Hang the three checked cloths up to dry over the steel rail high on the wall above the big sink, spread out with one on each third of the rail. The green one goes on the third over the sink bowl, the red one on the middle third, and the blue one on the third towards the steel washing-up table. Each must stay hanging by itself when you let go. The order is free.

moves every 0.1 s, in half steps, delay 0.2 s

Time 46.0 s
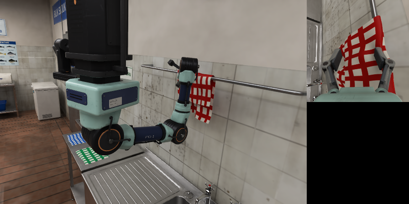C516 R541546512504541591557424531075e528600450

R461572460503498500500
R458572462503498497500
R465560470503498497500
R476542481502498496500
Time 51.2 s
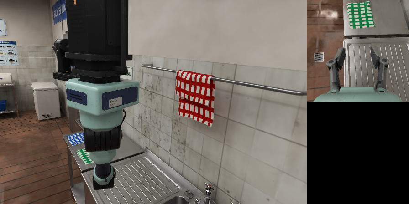C516 R403667548466569564583491554060e445651443

R451538519496500510500
R474520511
hold
hold
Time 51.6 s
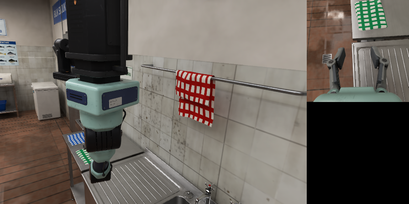C516 R390677553461570560583499555060e441647447

hold
hold
hold
B502499500
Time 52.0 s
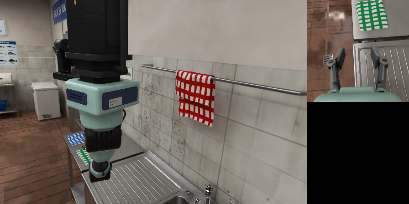C516 R390677553460569560583500555060e441647447

B505497500
B511495500
B517493500
B524490500
B530487500
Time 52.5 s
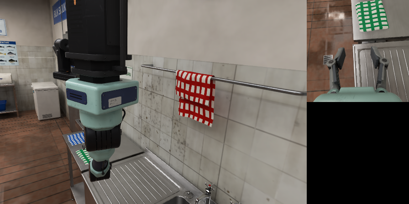C516 R389677556460569560583500555060e439647451

B535484500
R499500501 B540482500
B545480500
B549479499
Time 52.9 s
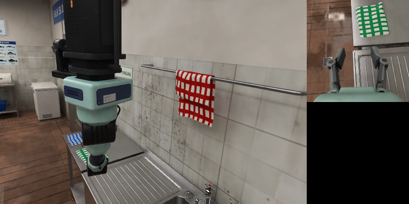C516 R383677566460569560583500555060e433647460

B553478499
B557476500
B560474500
B564472500
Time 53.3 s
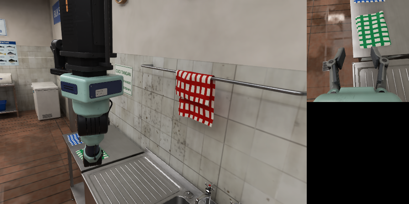C516 R369677587460569561583500555060e418647484

B567471500
B568470500
B568470499
B570469499
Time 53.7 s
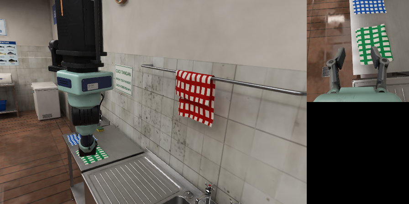C516 R353677612460569561583500555060e402647510

B570470500
B571469500
B569470500
B568470500
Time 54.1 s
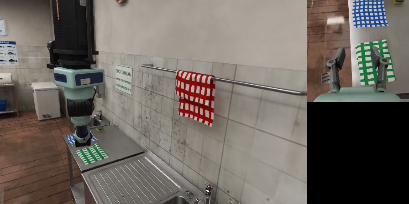C516 R336677639460569561584500555060e385647537

B567471500
B565472499
B561474499
B558475500
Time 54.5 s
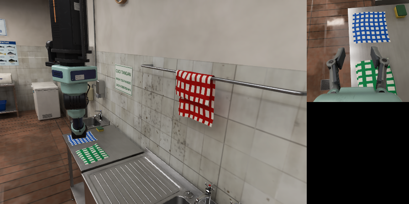C516 R320677665460569561584500555060e369647562

B554477500
B549478500
B544480500
B540482500
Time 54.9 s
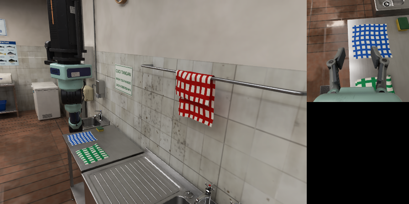C516 R306677687460569561584500555060e355647583

B535485500
B529488500
B524490500
B519492500
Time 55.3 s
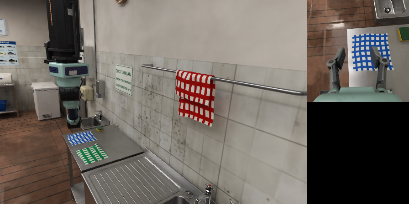C516 R297677702460569561584500555060e347647597

B512495500
B506497500
hold
hold
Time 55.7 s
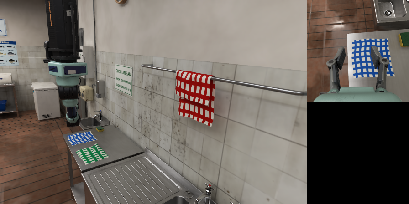C516 R293677708460569561584500555060e343647603

hold
hold
hold
R500504500
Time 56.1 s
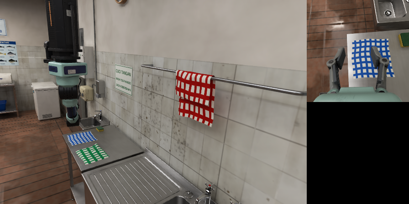C516 R293677708460569561584500555060e343647603

R500516500e500516500
R500532500e500532500
R500544500e500544500
R500552500e500546500
R500552500e501546499
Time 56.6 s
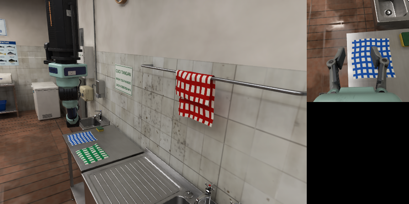C516 R293682709460569561584500555060e343653603

R500550500e501544499
R500544500e500542500
R500540500e500542500
R500540500e500542500
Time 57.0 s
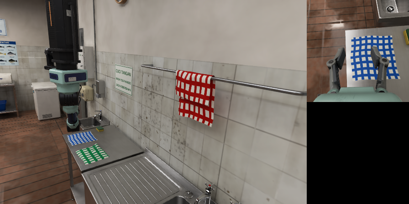C516 R293693709460569561584500555060e343662602

R500540500e500542500
R500542500e500542500
R500542500e500544500
R500542500e500544500
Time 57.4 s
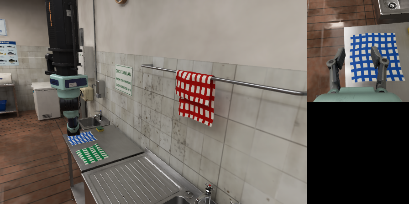C516 R293701709460569561584500555060e343671602

R500538500e500544500
R500526500e499538501
hold
hold
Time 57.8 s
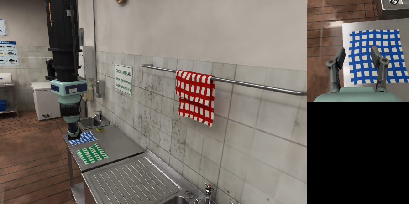C516 R293709709460569561584500555060e343680603

hold
hold
hold
R496524501
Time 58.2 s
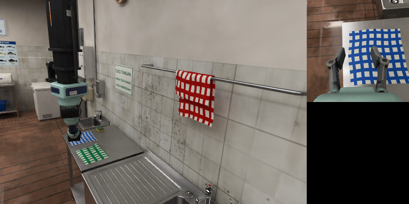C516 R293710709460569561584500555060e343680603

R491550505500498500500
R484576510
R481590512500498500500
R480596511500496500500
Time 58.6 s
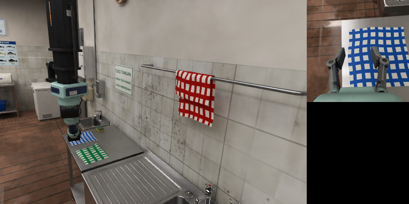C516 R291719710460569560583500556060e343679604

R484594510
R490578507
R494562503
R499544501
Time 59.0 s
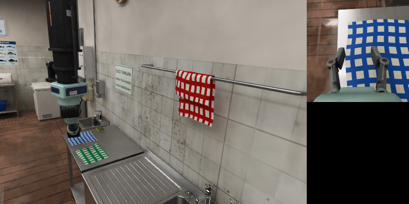C516 R288738712459569559582500557060e339673610

R501530499
R503516500
hold
hold
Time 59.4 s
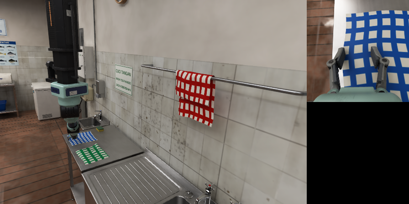C516 R288744713459569560582500557061e337667615

R502506496499500499500
R502506496499500499475
R503504497
R503502497
hold
R500502497
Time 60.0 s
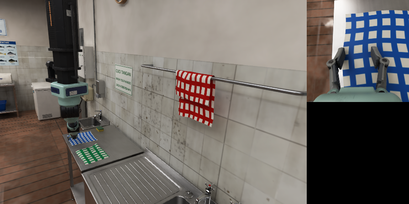C516 R288744713458569559582501557061e337667616

hold
hold
hold
hold
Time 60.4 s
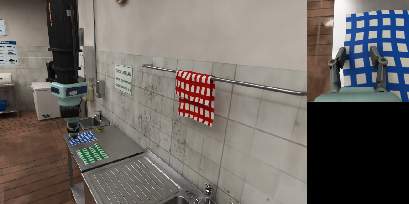C516 R287743712458569559582501557046e337668615

hold
hold
R502504496499500499490
R502504496499500499490
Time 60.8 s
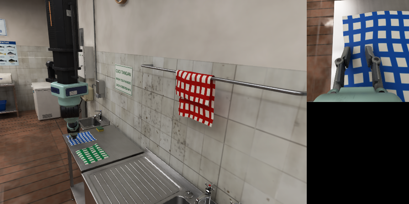C516 R288743713459569560582500557036e337668615

R502504496499500499490
R500504497499500501490
R500504497499500501490
hold
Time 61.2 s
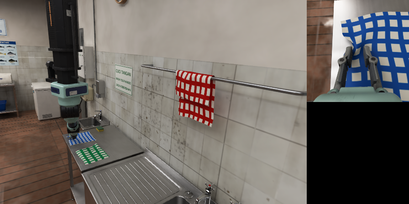C516 R288743713459569560582499557024e337668615

R502506496499500499497
hold
hold
hold
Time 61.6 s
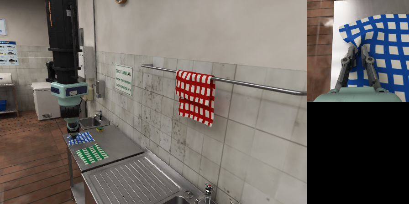C516 R288743713459569560582500557014e337668615

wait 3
R500504494497500500493
R500504494497500500493
R500504497500500500494
hold
R500502497500500500495
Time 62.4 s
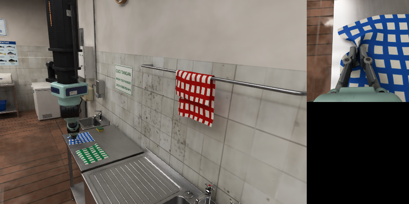C516 R288743713459569559582500557005e337668615

hold
hold
hold
hold
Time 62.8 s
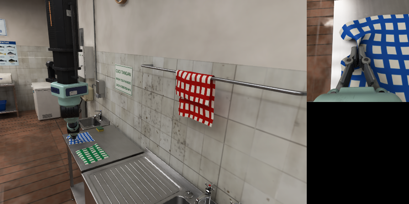C516 R288743712459569560582500557002e337668615

hold
R503494500
R507476504
R514452509
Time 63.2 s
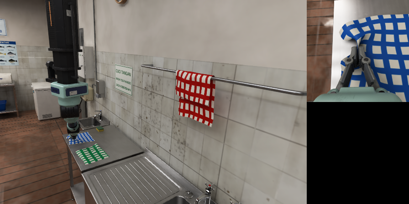C516 R288743712459569559582500557002e338669614

R520430512500498500500
R527418508501498499500
R534410504504498496500
R544410491507496493500
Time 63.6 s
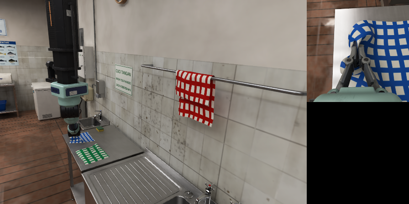C516 R292730714459569559582499557002e342675609

R554410481510492490500
R560414473512490486500
R564412469515490483500
R564416466515490483500
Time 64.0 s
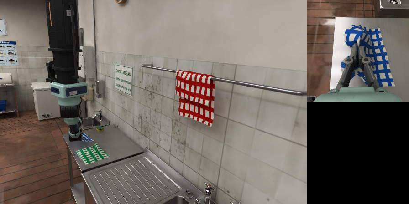C516 R301713711461568562580491560002e346680604

R566416465513490485500
R569412465515490483500
R564414466515490483500
R566416465515490483500
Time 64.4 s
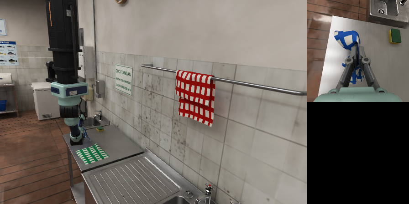C516 R315695703464566566574477564002e351685597

R567412466515490483500
R567414466515490483500
R567412466515490483500
R569412465515490483500
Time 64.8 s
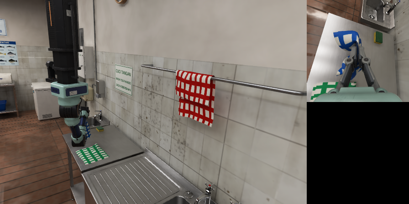C516 R330675695467562571565460565002e357687594

R566412465513490485500
R562420469513492485500
R547438477510492488500
R531458484506494492500
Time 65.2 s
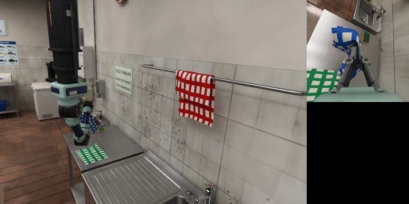C516 R344658687469558575555447564002e362686598

R516478493
R503494500501500499500
hold
hold
